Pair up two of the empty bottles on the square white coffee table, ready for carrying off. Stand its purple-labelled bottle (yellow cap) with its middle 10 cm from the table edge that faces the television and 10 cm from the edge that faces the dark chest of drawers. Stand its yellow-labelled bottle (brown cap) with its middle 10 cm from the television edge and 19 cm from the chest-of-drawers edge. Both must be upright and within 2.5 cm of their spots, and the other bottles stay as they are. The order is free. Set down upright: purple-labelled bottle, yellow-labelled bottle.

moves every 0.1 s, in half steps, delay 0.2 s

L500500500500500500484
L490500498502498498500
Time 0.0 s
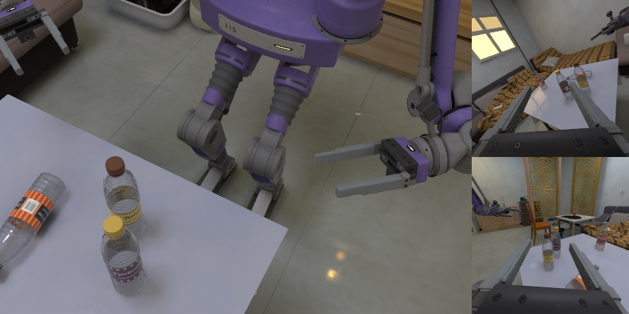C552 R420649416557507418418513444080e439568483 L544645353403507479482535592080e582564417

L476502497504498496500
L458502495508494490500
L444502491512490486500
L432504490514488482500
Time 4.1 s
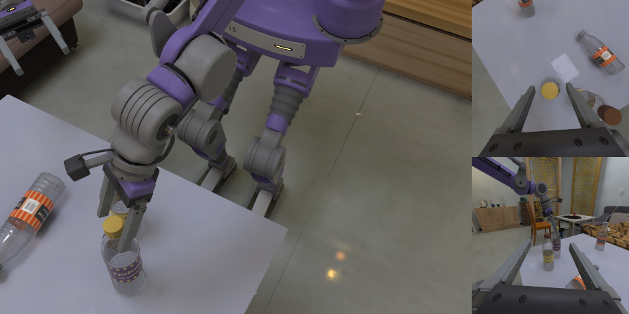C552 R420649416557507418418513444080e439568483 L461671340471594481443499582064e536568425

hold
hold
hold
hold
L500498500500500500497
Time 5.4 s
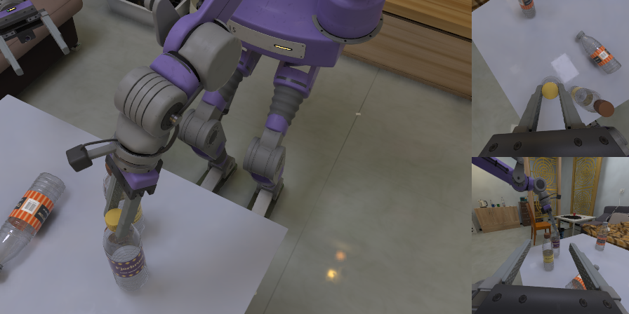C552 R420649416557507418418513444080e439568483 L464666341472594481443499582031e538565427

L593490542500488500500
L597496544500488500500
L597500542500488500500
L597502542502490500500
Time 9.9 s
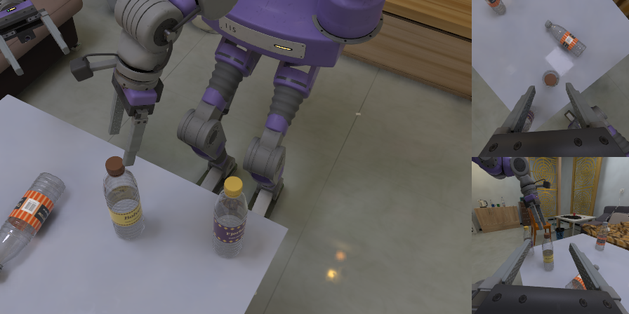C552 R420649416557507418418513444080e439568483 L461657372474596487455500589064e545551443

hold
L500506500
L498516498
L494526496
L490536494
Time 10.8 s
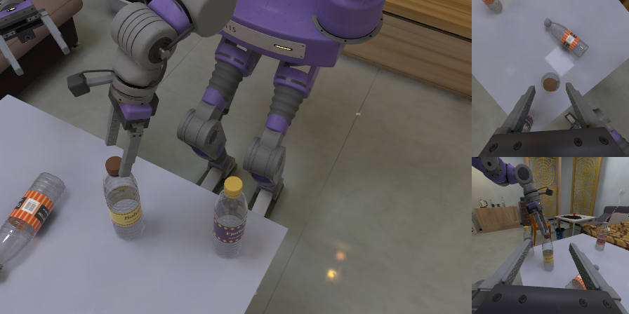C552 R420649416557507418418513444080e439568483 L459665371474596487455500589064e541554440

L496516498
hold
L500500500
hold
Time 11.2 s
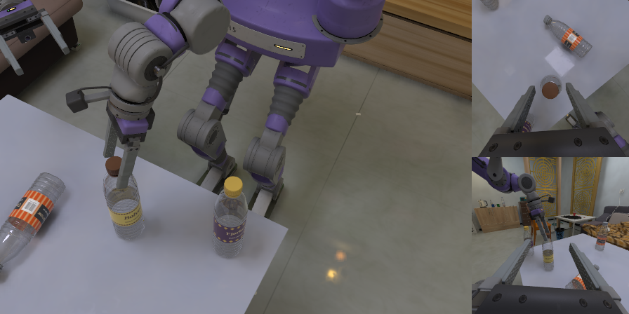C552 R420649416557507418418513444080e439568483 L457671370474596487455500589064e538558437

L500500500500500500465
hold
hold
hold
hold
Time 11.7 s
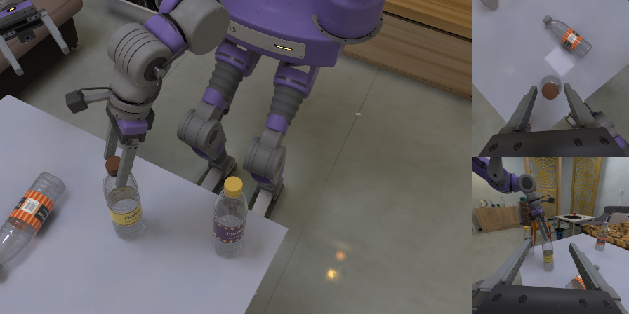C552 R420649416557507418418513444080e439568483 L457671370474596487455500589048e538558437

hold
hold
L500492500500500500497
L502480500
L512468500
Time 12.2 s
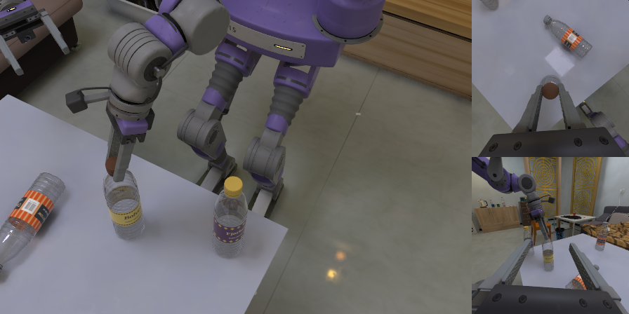C552 R420649416557507418418513444080e439568483 L457671370474596487455500589031e538558437

L526458501500496500500
L548462503500492500500
L574476504500490500500
L588490504500488500500
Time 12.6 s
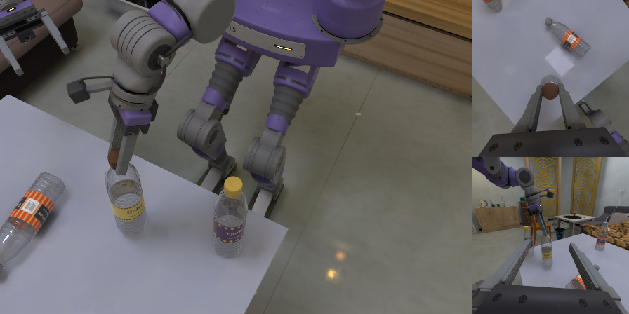C552 R420649416557507418418513444080e439568483 L460664370474596487454500589031e541554440

L592498504500486500500
L582506504500488500500
L568516504500492500500
L546522503500494498500
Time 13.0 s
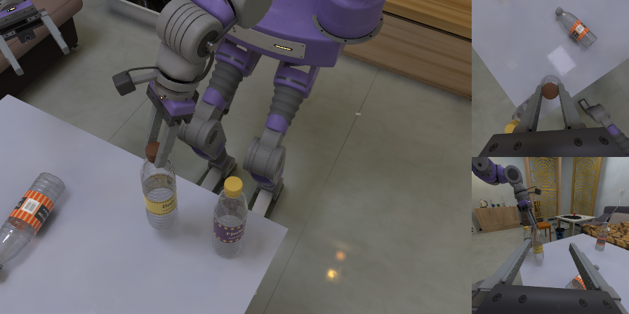C552 R420649416557507418418513444080e439568483 L478661371475595484446500584031e551548446

L524524501
L510518500
L502508500
hold
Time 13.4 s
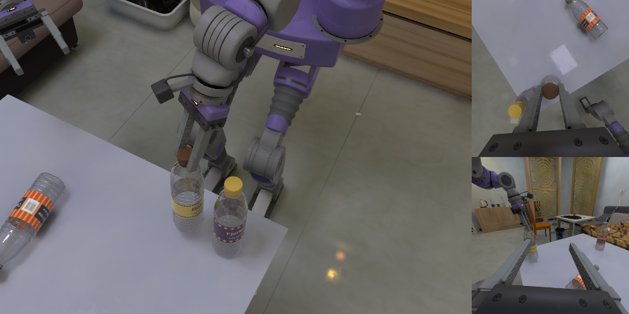C552 R420649416557507418418513444080e439568483 L489665372476596483442500581031e554546447

hold
L500502500
L500508500
L500512502
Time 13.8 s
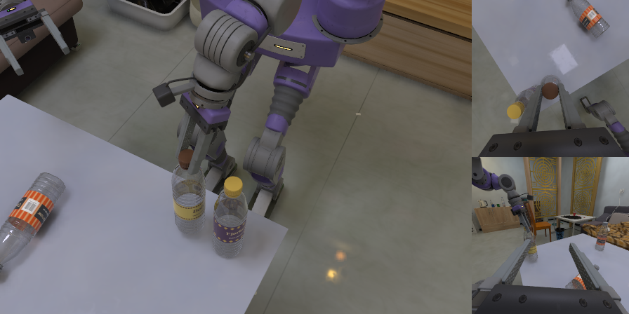C552 R420649416557507418418513444080e439568483 L489666372476596483442500581031e554546447

L500516502
L500516500
L500514500
L500510500
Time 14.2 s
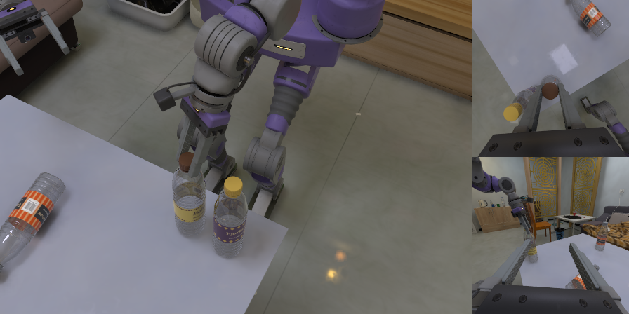C552 R420649416557507418418513444080e439568483 L489669372476596483442500581031e553547445

hold
hold
L500502500
hold
L500502500500500500533
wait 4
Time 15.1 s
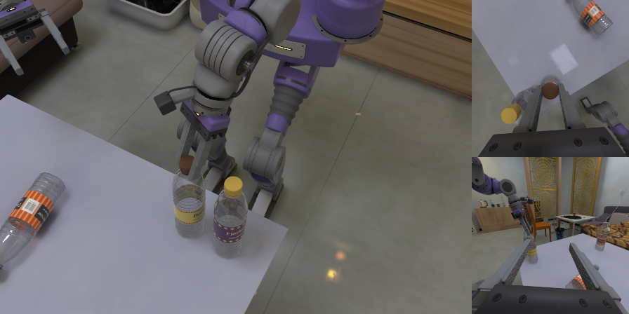C552 R420649416557507418418513444080e439568483 L489671372476596483442500581031e552548444

hold
hold
hold
L500498500
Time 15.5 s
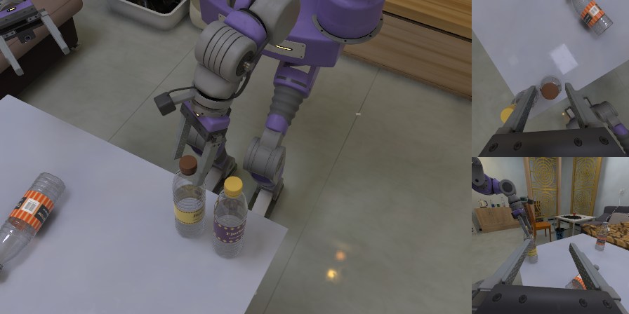C552 R420649416557507418418513444080e439568483 L489671372476596483442500581064e552548444

L504488502
L508474506
L514456512
L520442516
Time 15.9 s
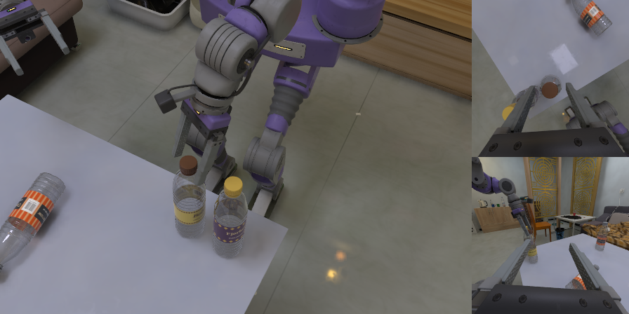C552 R420649416557507418418513444080e439568483 L489669373476596483442500582064e552548445

L531432521
L539428527
L543438529
L541452529
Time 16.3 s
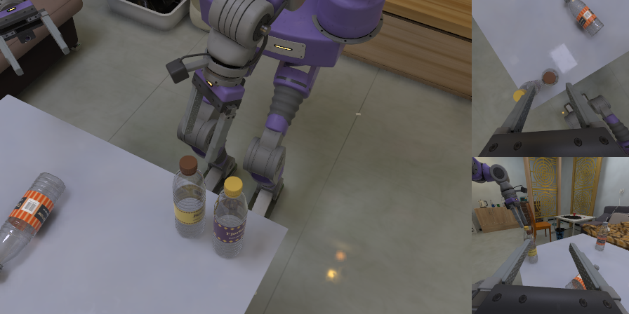C552 R420649416557507418418513444080e439568483 L495656377476596483442500582064e560542455

L533468523
L522482515
L512492508
hold
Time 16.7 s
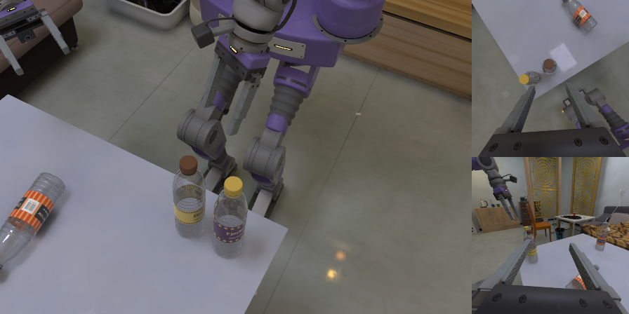C552 R420649416557507418418513444080e439568483 L503646382476596483442500581064e569539467

hold
hold
hold
hold
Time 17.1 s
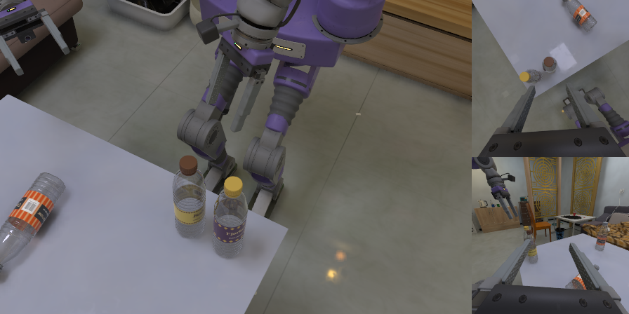C552 R420649416557507418418513444080e439568483 L504646383476596483442500581064e570539469

hold
hold
hold
hold
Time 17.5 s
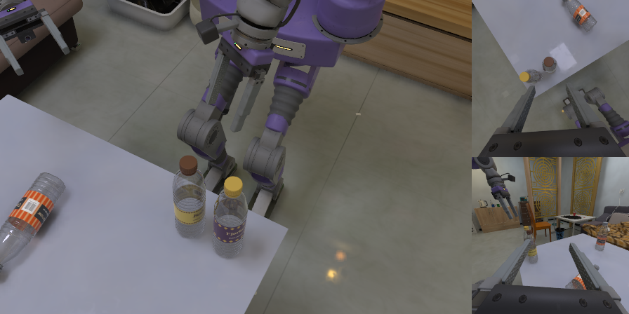C552 R420649416557507418418513444080e439568483 L504646383476596483442500581064e570539469

hold
hold
hold
hold
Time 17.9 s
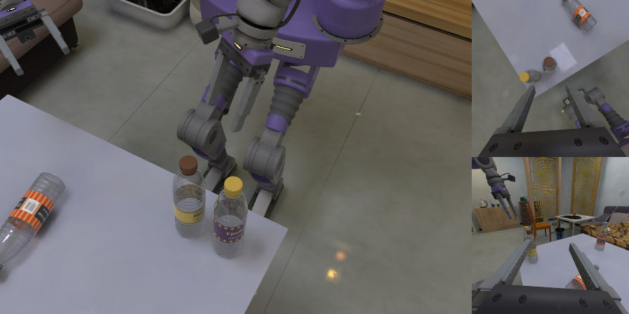C552 R420649416557507418418513444080e439568483 L504646383476596483442500581064e570539469

done
